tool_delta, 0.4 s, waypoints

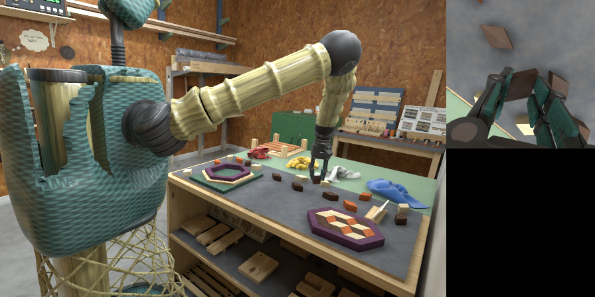R 456 409 1076, 0 100 -1, -97 0 23, 34. Base. Camera 508, 1 27 96, 100 -4 0

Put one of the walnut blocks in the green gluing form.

R493533483500500504494
